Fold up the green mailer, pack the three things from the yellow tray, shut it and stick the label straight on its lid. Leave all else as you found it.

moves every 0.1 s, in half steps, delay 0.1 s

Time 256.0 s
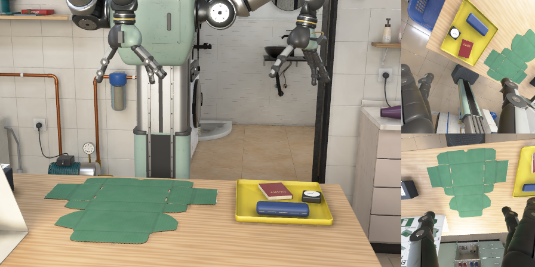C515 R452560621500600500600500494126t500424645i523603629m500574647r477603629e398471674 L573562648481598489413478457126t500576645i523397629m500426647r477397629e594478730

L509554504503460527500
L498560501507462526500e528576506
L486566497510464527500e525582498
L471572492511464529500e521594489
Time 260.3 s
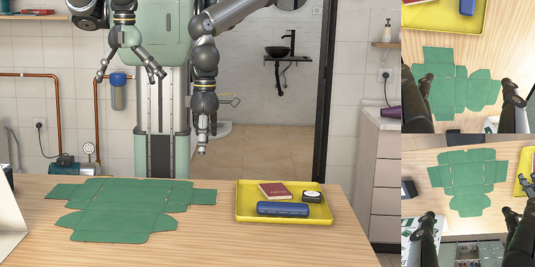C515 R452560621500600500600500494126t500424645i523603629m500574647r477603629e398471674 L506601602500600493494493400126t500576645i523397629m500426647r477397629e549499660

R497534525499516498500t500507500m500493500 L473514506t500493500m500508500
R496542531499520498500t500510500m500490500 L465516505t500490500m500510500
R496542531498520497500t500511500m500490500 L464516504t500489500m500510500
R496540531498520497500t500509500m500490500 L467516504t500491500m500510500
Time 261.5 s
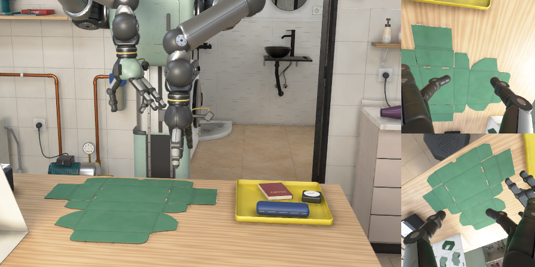C515 R451585637503600496589495455074t500448645i523603629m500539642r477603629e385485668 L488612603500600493494493400074t500552645i523397629m500461641r477397629e536506655

R499542532499520498500t500510493m500490493 L468516506t500491493m500510494
R499542532499520498500t500509490m500495497 L467516504t500491490m500504498
R499542532499520498500t500509488 L469516503t500490487m500503499
R499542532498518497500t500509489m500496500 L469516503t500490489m500504500
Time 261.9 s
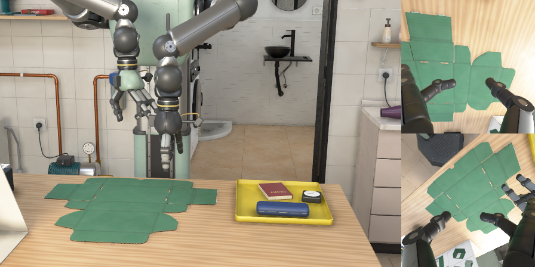C515 R451595643504600494581493442050t500460640i523603629m500527631r477603629e383492666 L481616604500600493494493400051t500541640i523397629m500472631r477397629e530509653

R498542530498518497500t500509493m500497500 L470518505t500491493
R498540530499520498500t500508497e502526492 L468516506t500492497
R499542532497520499500t500500503m500497499 L468516506t500501503m500503499
R501542531496520498500t500502502i500497503m500487495r500497503 L468516506t500496501i500502502m500513495r500502502
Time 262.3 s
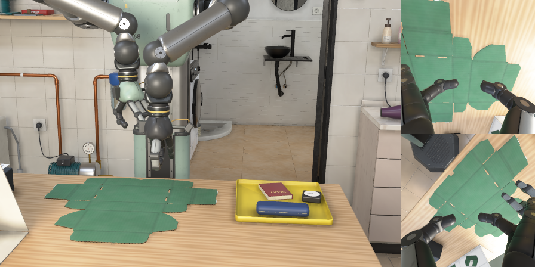C515 R450604649505600492572491431036t500470628i523603629m500525630r477603629e382498664 L474620604500600493494493400036t500530628i523397629m500476631r477397629e524513652

R501542531498520497500t500503500i500499500m500500501r500499500 L470516505i500500499m500499500r500500499
R498542530499520498500 L469516503m500497501
R499542532499520498500i500501499m500506503r500501499 L467518504
R499542532498520497500i500504496r500504496 L470516505i500496496r500496496
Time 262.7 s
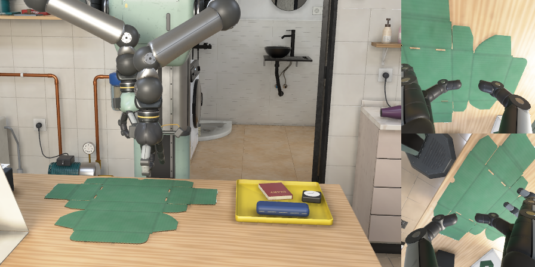C515 R450614655505599490560489421030t500473630i523600632m500521630r477600632e383505662 L467624605500600493494493400030t500527629i523400631m500479630r477400631e518516652

R501540531498520497500i500504496m500501500r500504496e508532495 L470516505i500496496r500496496
R499542532497520499500i500504496r500504496 L468516506i500496496r500496496
R501542531497520499500i500502498r500502498 L470516505
R501542531498520497500 L470518505
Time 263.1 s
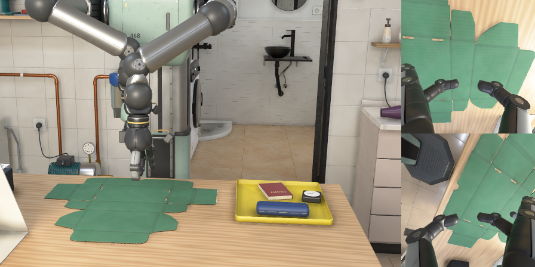C515 R450623661505599488547487413031t500474629i523599632m500524631r477599632e385513661 L460628605500600493494493400032t500526629i523401632m500476630r477401632e511520652

R501542531498520497500e500554500 L470516505
R499542532498520497500e493570504 L468516506
R499540529499518498500e482586509 L470516505i500496496r500496496
R499524517i500503498r500503498e483566511 L482508502
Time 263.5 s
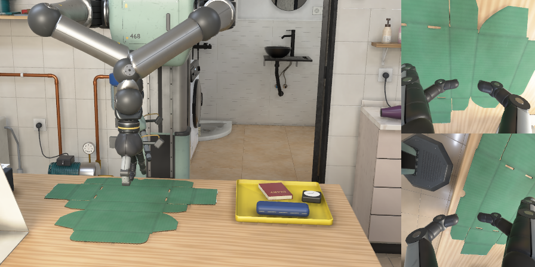C515 R450633668505599486533485407031t500474629i523599633m500524631r477599633e386525661 L453632606500600493494493400032t500526629i523401632m500476630r477401632e504524653

R499506506498504501500
Ri500504496r500504496 Li500496496r500496496
L503498505
hold
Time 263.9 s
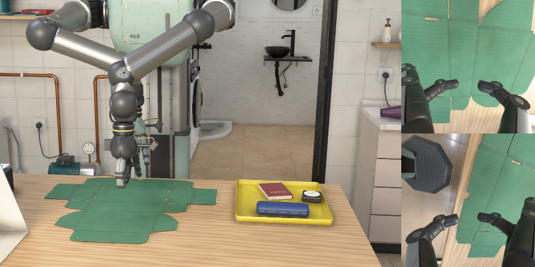C515 R450636669504599485528485405031t500474629i523601631m500524631r477601631e384533662 L451633606500600493494493400032t500526629i523401633m500476630r477401633e501525654

Ri500501499r500501499 Li500496496r500496496
hold
R500498504 L501498502
Re492510503 L503498501
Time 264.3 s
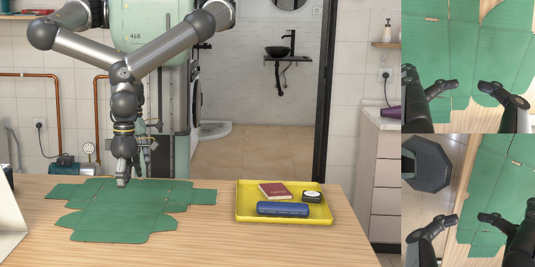C515 R450636669504599485528485405031t500474629i523603629m500524631r477603629e384533662 L451633606500600493494493400032t500526629i523402633m500476630r477402633e501525654

Li500496496r500496496
hold
hold
R503528498 L503538501
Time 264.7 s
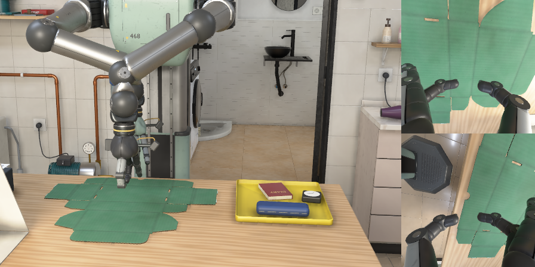C515 R450636670504599485528485405031t500474629i523603629m500524631r477603629e383534662 L451633606500600493494493400032t500526629i523402633m500476630r477402633e501525654

R506556494 L506574498i500494494r500496496
R505558497 L504576500501502502500
R502548499 L503560498i500496496
R501534502 L502544503498500501500i500496496
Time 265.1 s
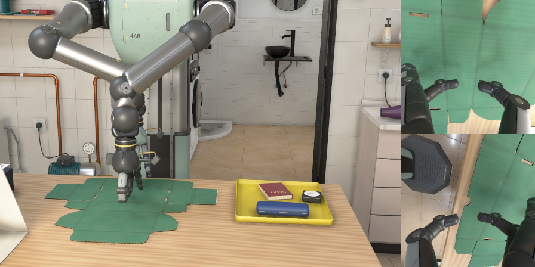C515 R451645669504599485528485405031t500474629i523603629m500524631r477603629e385540663 L452645605500600494493494400032t500526629i523401633m500476630r477402633e497534656

R500522504 L502532503r500496497
R499510503 L501526509i500496496r500497498
R500504500 L501522509i500496497r500498498
Lr500498498
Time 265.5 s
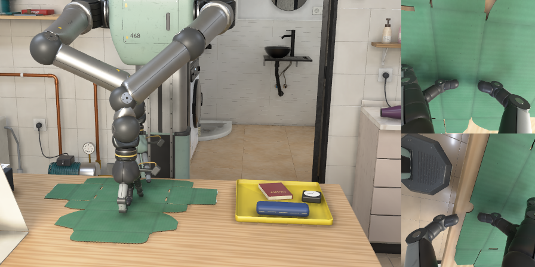C515 R451650669504599485528485405031t500474629i523603629m500524631r477603629e385544664 L452650604499600497494496400031t500526629i523398629m500477630r477398629e493540658

Lm500499502
R502500499 L500520507i500501500
R505500492t500500501 L500528507i500502502m500499503e504526507
R506500484499500498500 L500536507r500499499e499534510
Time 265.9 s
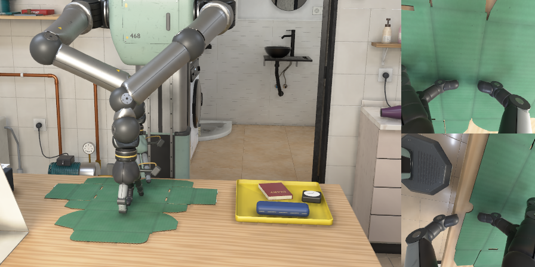C515 R451651669504599485528485405031t500474628i523603629m500524631r477603629e385544664 L452651604499600496494496400031t500525628i523395626m500476629r477396628e493540658

R506500480 L501538509i500503503m500498503r500502501e498530508
R500500478 L501536509t500498500i500505505m500503501r500503503
R499500479 Lt500495499i500506505m500507500r500506505
R498500478 Lt500492498m500511498r500509508
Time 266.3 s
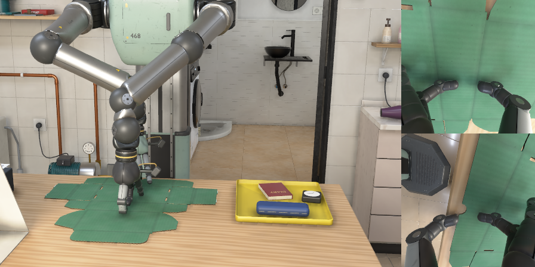C515 R452650666505599485528484405032t500474629i523603629m500524631r477603629e385544664 L452651604499600496494496400032t500525627i523394626m500476627r477396627e492542659

R496496479 Li500506505m500511498r500508507
R495488482t500505500 Lt500495500m500506499r500506505
R495480484t500508499 Lt500500502i500507507m500500502r500507506
R494472483t500510497 Lt500502503m500496503r500506506
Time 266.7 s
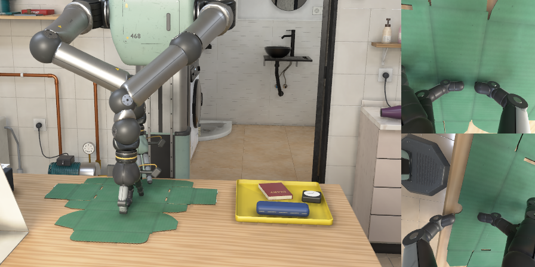C515 R453649664505599486527485405038t500467632i523603629m500524631r477603629e384543664 L452651604498600498494498400015t500519624i523394626m500486625r477395627e491543660

R494464480496496500500t500513496 Lt500504504i500506506m500494504r500506505
R494460473492494498500t500514495 Li500507507m500493504
R493458467486488497500t500516494 Lt500505503i500508507r500506505
R491462460481484496500t500518493 Li500508507m500493504r500506505
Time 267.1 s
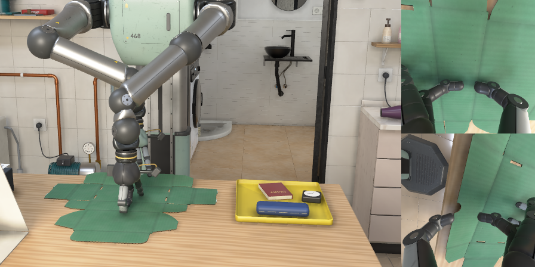C515 R452643663506599484529483406040t500466633i523603629m500524631r477603629e382539663 L452651604499600498494498400017t500520625i523395627m500485626r477396627e491543660

R486472456477478493500t500519492 Li500507506
R485484458475474490500t500517493 Lt500504503
R485496465476472489500t500512496 Lm500494503r500503503
R487498480478470488500t500499502e431496525
